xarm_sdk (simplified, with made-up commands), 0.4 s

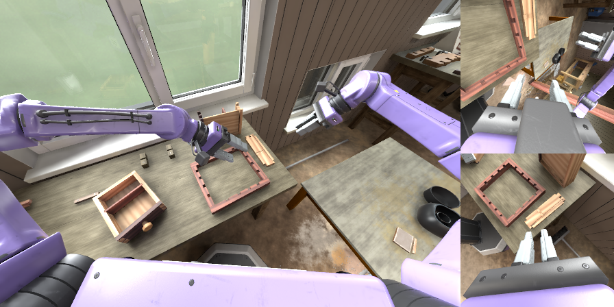R 557 -234 186, 3 57 -82, 100 -5 0, 18. L 421 1 202, 10 -76 -64, 9 -64 77, 56. Base. Head 3 53. Camera 124 4 584, 61 3 -79, 6 -100 0
right.set_servo_cartesian([556.8, -233.8, 186.2, 180.0, -34.9, 87.2])
right.set_gripper_position(163)
left.set_servo_cartesian([421.1, 1.0, 202.0, 130.1, 0.1, 7.8])
left.set_gripper_position(505)
base.move(0.0, 0.0, 0.0)
head.move(3.2, 52.6)

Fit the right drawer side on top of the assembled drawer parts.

right.set_servo_cartesian([556.1, -226.1, 176.8, 179.7, -35.2, 83.3])
right.set_gripper_position(602)
left.set_servo_cartesian([421.2, 1.2, 201.9, 130.0, 0.1, 7.8])
